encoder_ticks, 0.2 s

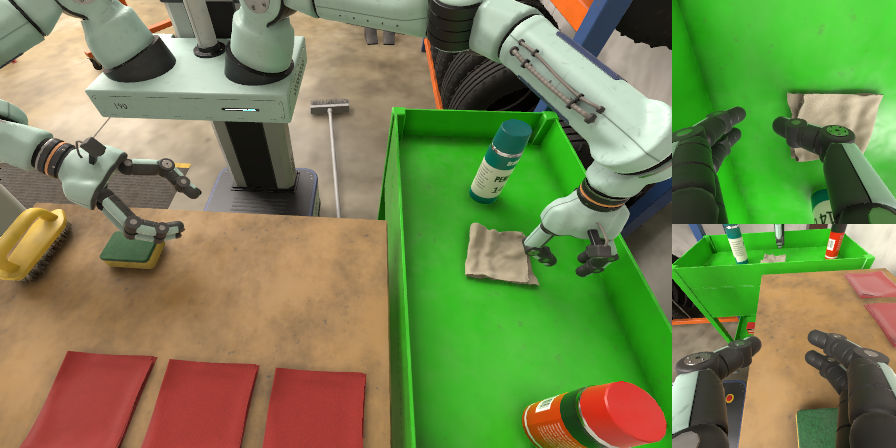R joints 41 88 77 116 111 -51 -91, 520 110 897, 2 82 -57, 99 -8 -8, 60, tips 0 -42 177, 15 41 178, -15 41 178. L joints 70 68 70 46 128 -96 -90, 524 807 799, 2 7 -100, -5 -100 -7, 40, tips 0 -3 168, 15 -60 178, -15 -72 178. Torso joints 490. Camera 872 433 1345, -60 -6 -80, -8 100 -2
2517,3052,2925,3364,3306,1465,1017,60,0,-42,177,15,41,178,-15,41,178,2844,2816,2839,2570,3502,957,1023,40,0,-3,168,15,-60,178,-15,-72,178,490

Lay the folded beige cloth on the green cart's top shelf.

2517,3052,2925,3365,3305,1466,1017,60,0,-42,177,15,41,178,-15,41,179,2858,2802,2826,2603,3505,979,1110,40,0,-2,168,15,-60,178,-15,-72,178,490
